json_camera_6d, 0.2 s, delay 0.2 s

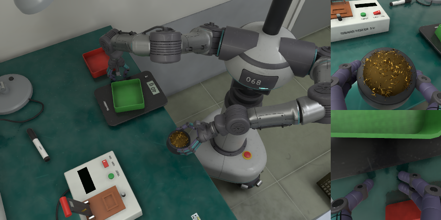R -169 -124 1073, -1 55 84, -96 24 -16, 28, tips 0 -20 96, 8 19 96, -8 19 96. L 43 87 839, -84 36 41, -8 -83 55, 59, tips 0 37 96, 8 -33 97, -8 -35 97. Camera 844, 1 -55 -84
{"right": {"position": [-0.169, -0.124, 1.073], "rotation": [0.294, 0.802, -0.520, -0.956, 0.243, -0.165], "gripper": 0.028, "thumb": [0.000, -0.020, 0.096], "index": [0.008, 0.019, 0.096], "middle": [-0.008, 0.019, 0.096]}, "left": {"position": [0.043, 0.087, 0.839], "rotation": [-0.533, -0.431, -0.728, -0.084, -0.829, 0.552], "gripper": 0.059, "thumb": [0.000, 0.037, 0.096], "index": [0.008, -0.033, 0.097], "middle": [-0.008, -0.035, 0.097]}}

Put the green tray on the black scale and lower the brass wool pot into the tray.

{"right": {"position": [-0.167, -0.119, 1.073], "rotation": [0.296, 0.801, -0.521, -0.955, 0.244, -0.166], "gripper": 0.028, "thumb": [0.000, -0.020, 0.096], "index": [0.008, 0.019, 0.096], "middle": [-0.008, 0.019, 0.096]}, "left": {"position": [0.043, 0.086, 0.839], "rotation": [-0.533, -0.431, -0.728, -0.084, -0.829, 0.552], "gripper": 0.045, "thumb": [0.000, 0.005, 0.090], "index": [0.008, -0.008, 0.093], "middle": [-0.008, -0.009, 0.094]}}
